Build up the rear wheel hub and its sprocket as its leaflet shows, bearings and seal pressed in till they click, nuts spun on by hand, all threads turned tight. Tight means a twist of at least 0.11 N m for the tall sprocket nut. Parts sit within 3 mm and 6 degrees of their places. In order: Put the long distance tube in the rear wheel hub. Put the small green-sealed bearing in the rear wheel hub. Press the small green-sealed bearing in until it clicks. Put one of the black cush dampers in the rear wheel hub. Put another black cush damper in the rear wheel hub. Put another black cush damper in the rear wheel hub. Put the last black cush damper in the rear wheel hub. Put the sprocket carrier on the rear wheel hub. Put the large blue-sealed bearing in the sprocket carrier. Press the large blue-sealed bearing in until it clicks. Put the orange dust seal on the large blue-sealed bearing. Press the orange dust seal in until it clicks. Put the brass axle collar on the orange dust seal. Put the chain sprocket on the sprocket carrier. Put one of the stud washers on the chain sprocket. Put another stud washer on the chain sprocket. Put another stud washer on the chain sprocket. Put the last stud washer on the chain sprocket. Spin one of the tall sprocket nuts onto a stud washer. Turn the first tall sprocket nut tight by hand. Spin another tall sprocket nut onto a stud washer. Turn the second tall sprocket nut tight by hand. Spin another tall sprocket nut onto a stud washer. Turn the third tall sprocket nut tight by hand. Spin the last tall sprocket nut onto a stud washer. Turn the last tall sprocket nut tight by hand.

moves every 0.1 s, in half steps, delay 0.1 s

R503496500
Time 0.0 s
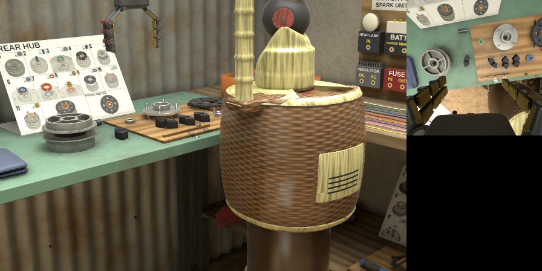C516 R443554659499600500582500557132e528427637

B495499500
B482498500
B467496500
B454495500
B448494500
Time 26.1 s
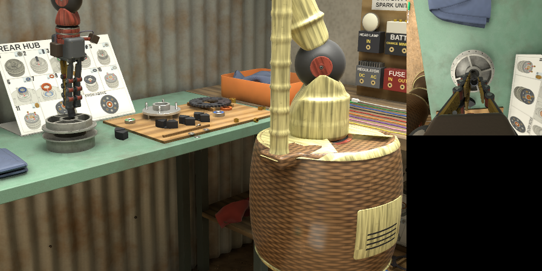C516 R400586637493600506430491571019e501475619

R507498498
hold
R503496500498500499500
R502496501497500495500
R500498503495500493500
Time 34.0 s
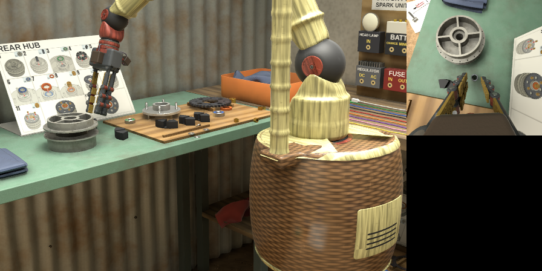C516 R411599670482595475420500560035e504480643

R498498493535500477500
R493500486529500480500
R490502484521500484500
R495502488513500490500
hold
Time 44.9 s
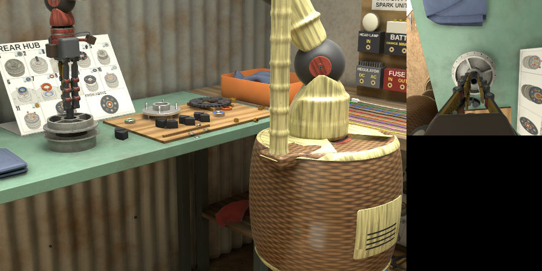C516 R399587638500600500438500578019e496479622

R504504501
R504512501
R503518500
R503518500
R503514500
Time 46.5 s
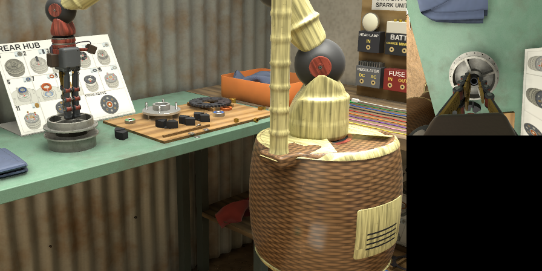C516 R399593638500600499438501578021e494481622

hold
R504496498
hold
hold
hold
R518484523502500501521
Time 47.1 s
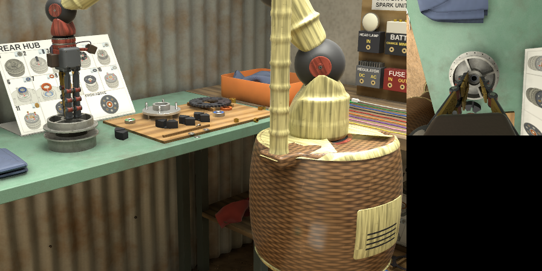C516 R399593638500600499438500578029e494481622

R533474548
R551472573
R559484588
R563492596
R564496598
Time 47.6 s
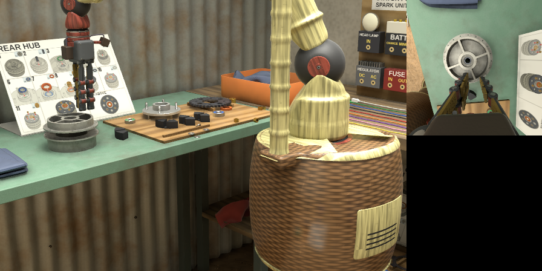C516 R409589654499600500438499578035e503476629

R566496599
R567498600
R566504599
R564516595
R554540582
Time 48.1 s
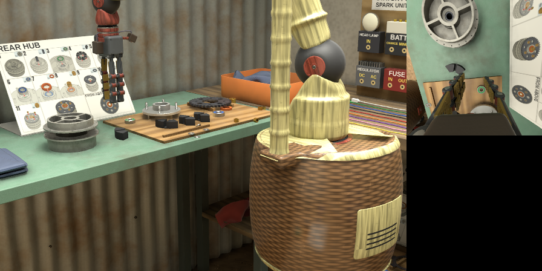C516 R426590680499600500438500578050e511473640

R543562564
R529570537
R514560517501500498500
R505534504
hold
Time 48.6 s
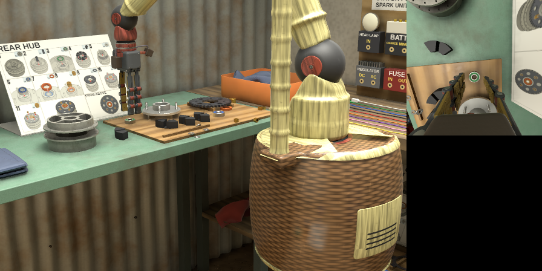C516 R434606692500600500438500578050e509479647

hold
R504494498
R503498500
R501506498
R500514497500502500500
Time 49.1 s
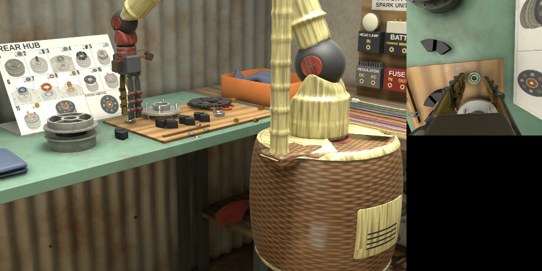C516 R434606692500600500438500578050e508479647

R503516497
R503512500
R503504500
hold
R503496500500500500478
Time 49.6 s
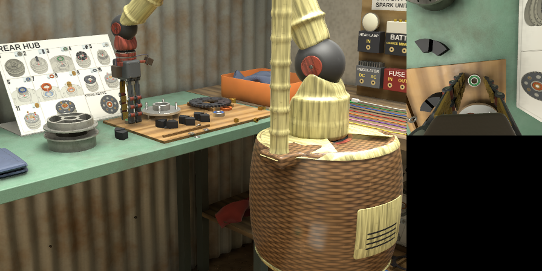C516 R433610692500600500438500579050e507481647

hold
hold
hold
hold
hold
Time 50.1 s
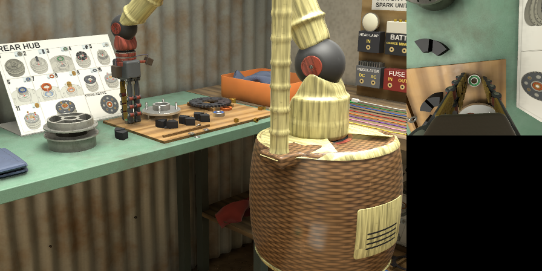C516 R433610692500600500438500579033e507481647

hold
hold
R501496498499500502492
hold
R503496500
hold
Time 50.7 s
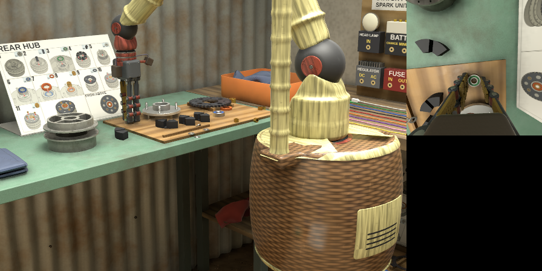C516 R433610692500600499439500579033e507481647

hold
hold
hold
R501464496
R498428490
R486398476502500501500
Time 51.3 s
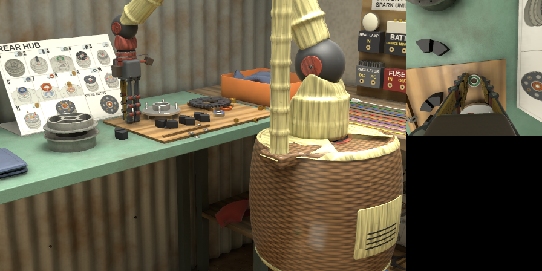C516 R433606691500600499438500579033e510478645

R476398457
R458418431
R445446410
R436476395
R433490393
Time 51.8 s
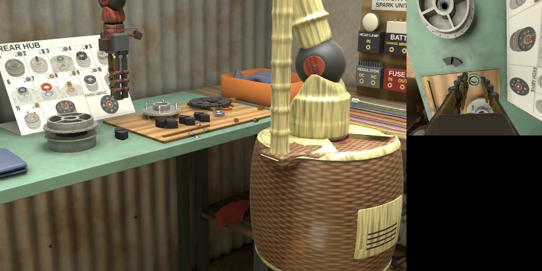C516 R423587675500600500439500579033e509473635

R436496392
R438498394
R438498396499500502500
R441504402
R453512419
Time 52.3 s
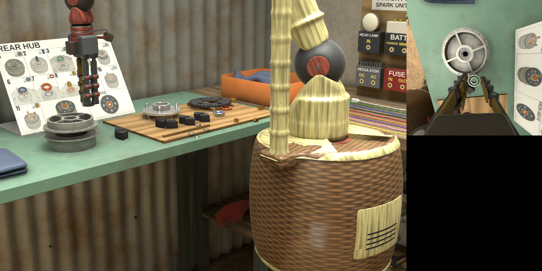C516 R405587648500600500439500579033e499477625

R468520442
R484514469
hold
hold
hold
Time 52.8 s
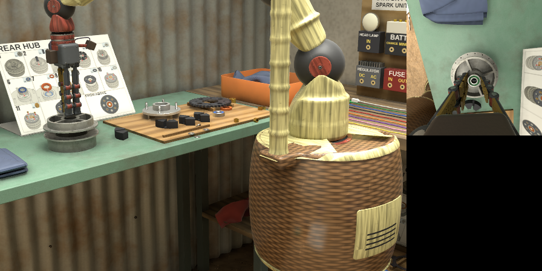C516 R399590637500600500438500579033e495480622

R504498501506500505500
R503500500515500510500
R504500498518500513500
R505498497517500514500
hold
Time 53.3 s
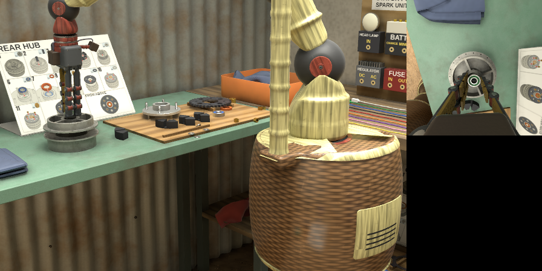C516 R399591638494600508439491579033e498478619

R503500500
R501498498
hold
R505494497502500501500
R507494495
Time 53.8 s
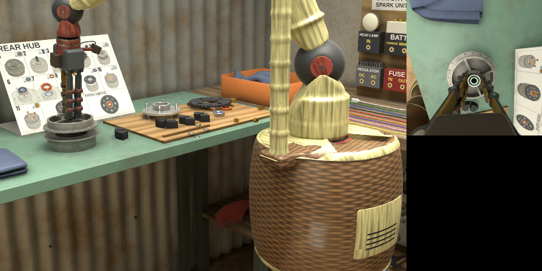C516 R399592637491599512439485578033e500477618

R505496497498500499500
R504500501495500496500
R503502503491500492500
R503502503488500490500
R503502503486500488500
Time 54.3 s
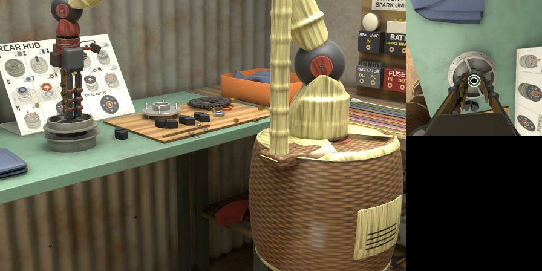C516 R399592637494600508439490578033e497478620

R503502503489500491500
R502504501493500496500
R503504503497500497500
R504502501498500499500
R504502501
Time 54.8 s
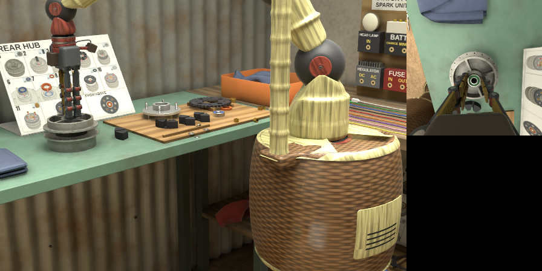C516 R399592638500600500439500579033e494481622

hold
hold
R504492501
R504484501
R504482501
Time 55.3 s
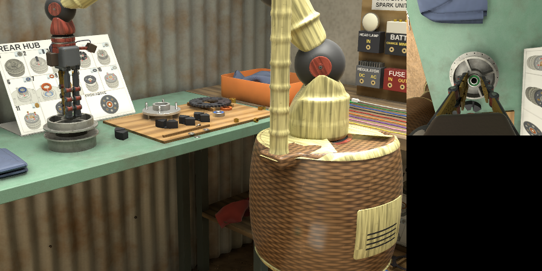C516 R399592638500600500439500579033e494481622

hold
hold
hold
hold
hold
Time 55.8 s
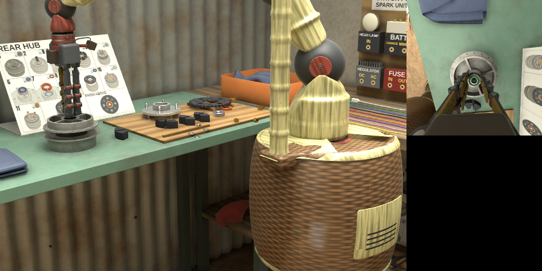C516 R399591638500600500439500579033e495480622

R504496498503500513500
R506498499504498524500
R507496498508498525500
R507496498513500519500
R503500497511500509500
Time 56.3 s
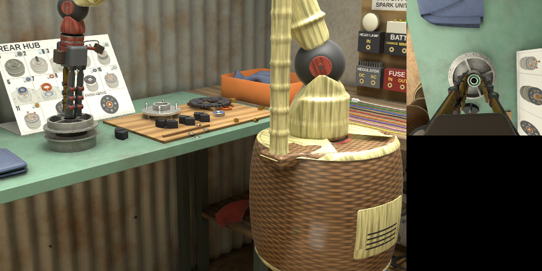C516 R399591638485599506439486578033e503475620

hold
R501500498
R504498498
R507496498
R505496497
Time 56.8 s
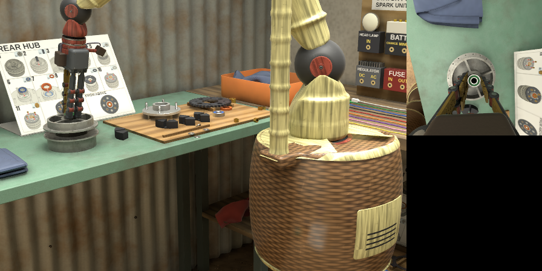C516 R399592637484598508439484578033e503475619

R504496498498500499500
R503498500495500496500
R502500501491500492500
R502500501486500491500
R502500501486500491500
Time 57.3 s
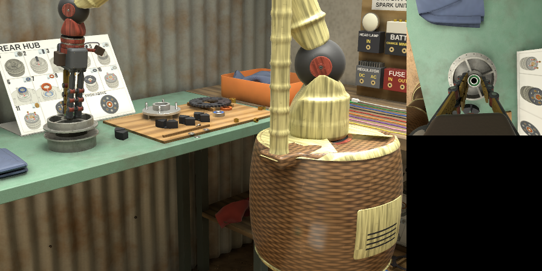C516 R399592637489599502438492578033e500477621

R502498501488500493500
R502498501494500495500
R502498501497500497500
R503498500
hold
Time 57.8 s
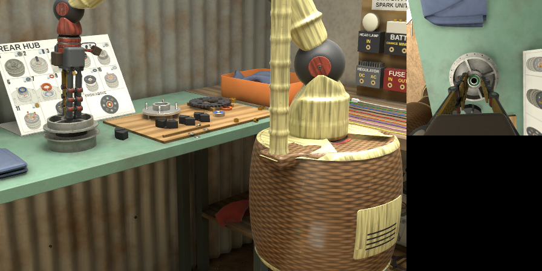C516 R399593638493600496438499579033e498479623

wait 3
R503500500
hold
hold
R502500501500500500510
R502500501500500500509
hold
hold
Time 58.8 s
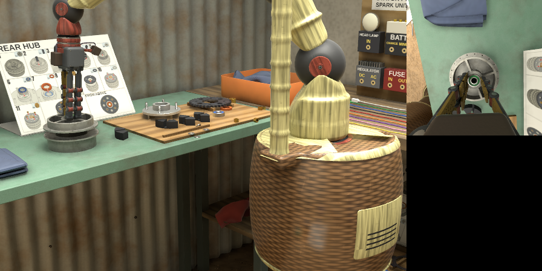C516 R399593638494600495438500579033e497480623

hold
hold
hold
hold
R506492499505500494500
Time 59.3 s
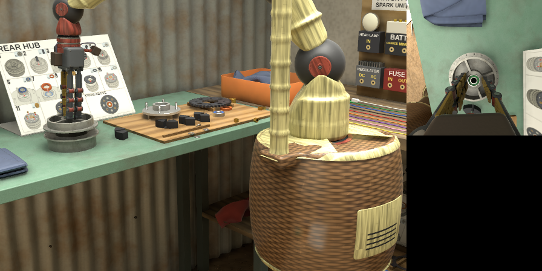C516 R399593638494600496438500579041e497479623

R506486499510500488490
R503484500508500491472
hold
hold
hold
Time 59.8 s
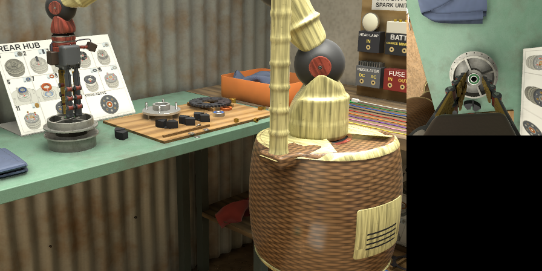C516 R399592638500600500438500579038e495481622

hold
hold
hold
hold
R501500498
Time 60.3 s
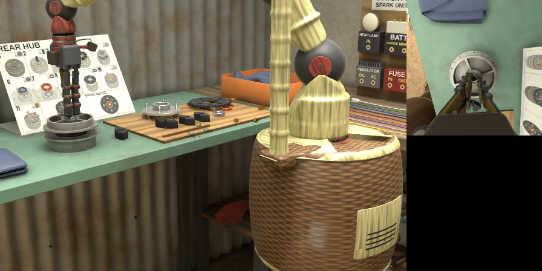C516 R399591638500600500438500579014e495481622

R501506496
R501508496
R501506498
R503508500
R503512500
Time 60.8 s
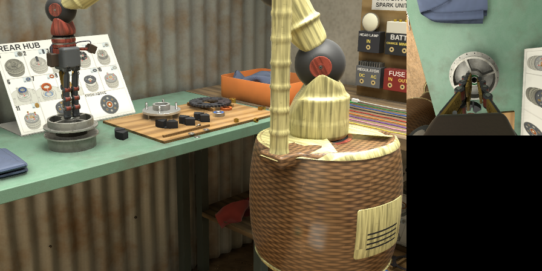C516 R399593638499600500438500579014e494481622

R503516500
R503520500
R503524500
R503526500
R503528500
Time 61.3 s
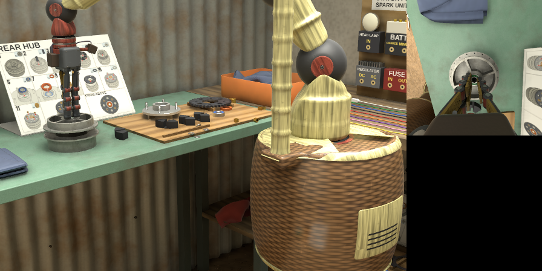C516 R399593638499600500438500579014e493482622

hold
hold
R503510500
R501492498
R503470500
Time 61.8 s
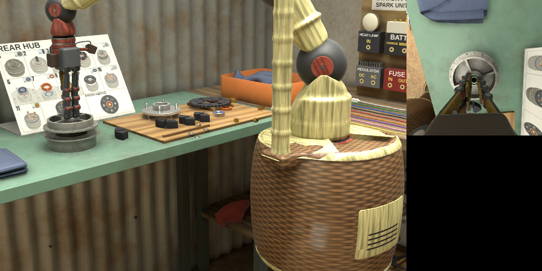C516 R398593638500600500438500579013e493482622

R512448502500496500533
R542448522502478501500
R574470543500454500500
R592490555500428500500
R592498558500410500500
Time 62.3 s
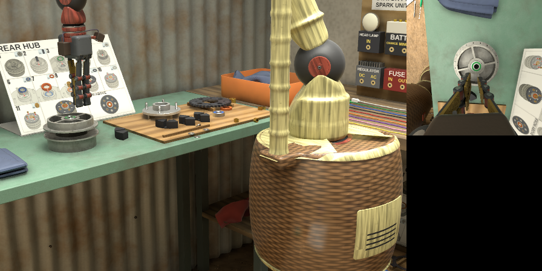C516 R410586645500600500418500557025e505473624

R586508553500400500500
R581524549498398499500
R570552540500398497500
R556574533501404498500
R534582518501426498500
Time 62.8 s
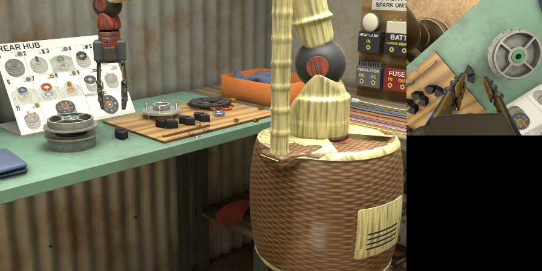C516 R429596657500600500404500472046e513470629

R516570508500450500500
R507542501500474500500
R506512499
hold
hold
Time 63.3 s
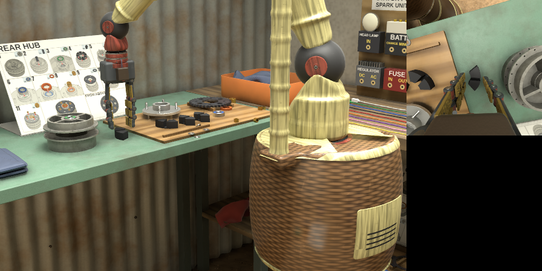C516 R431606658500600500413500450046e510473630

hold
hold
hold
R501496498
hold
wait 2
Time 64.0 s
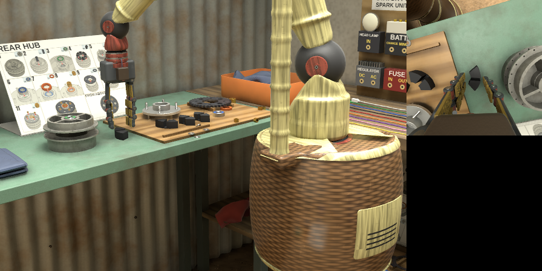C516 R431606658500600500413500450046e510473630

R500506500500514500500
R498516499500524500500
R500518500500518500500
R501512498
R503504500502502501500
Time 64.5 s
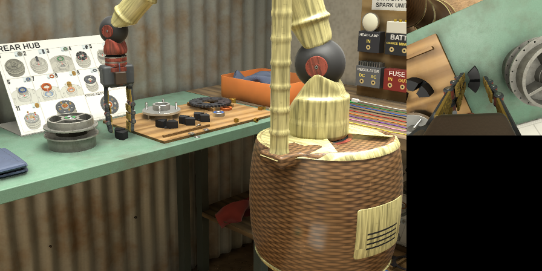C516 R430610658500600500408500461046e508475631

hold
hold
R503496500500500500481
hold
hold
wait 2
